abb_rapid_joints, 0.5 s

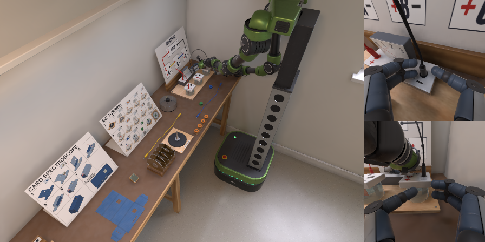R joints 27 -19 80 100 -69 -34, 478 -242 899, 100 -1 1, -1 -100 7, 24, tips 0 -21 130, 12 20 131, -12 20 131. L joints -46 31 38 112 24 0, 655 -143 889, 80 37 -48, 33 -93 -17, 24, tips 0 21 129, 12 -21 131, -12 -19 131. Torso joints 726. Base. Camera -161 1421 2138, 34 -59 -73, -87 -48 -2
T_ROB_R: MoveAbsJ [27.3,-19.1,80.2,99.8,-68.7,-33.7], vmax, fine, tool0;
T_ROB_R: g_MoveTo 23.6;
T_ROB_R: Set_thumb [0.0,-20.7,129.8];
T_ROB_R: Set_index [11.5,19.7,130.5];
T_ROB_R: Set_middle [-11.5,20.2,130.6];
T_ROB_L: MoveAbsJ [-45.6,31.1,37.7,112.5,23.6,-0.2], vmax, fine, tool0;
T_ROB_L: g_MoveTo 23.9;
T_ROB_L: Set_thumb [0.0,21.2,129.3];
T_ROB_L: Set_index [11.5,-20.5,130.6];
T_ROB_L: Set_middle [-11.5,-19.3,130.8];
Set_torso [725.7];
Set_base [0.0,0.0,0.0];

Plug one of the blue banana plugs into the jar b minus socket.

T_ROB_R: MoveAbsJ [27.3,-19.2,80.2,99.8,-68.7,-33.7], vmax, fine, tool0;
T_ROB_R: g_MoveTo 23.7;
T_ROB_R: Set_thumb [0.0,-20.6,129.9];
T_ROB_R: Set_index [11.5,20.1,130.6];
T_ROB_R: Set_middle [-11.5,20.8,130.8];
T_ROB_L: MoveAbsJ [-49.1,23.3,55.2,126.3,31.3,-14.6], vmax, fine, tool0;
T_ROB_L: g_MoveTo 24.1;
T_ROB_L: Set_thumb [0.0,22.2,129.5];
T_ROB_L: Set_index [11.5,-20.4,130.5];
T_ROB_L: Set_middle [-11.5,-19.8,130.9];
Set_base [0.1,0.0,0.0];
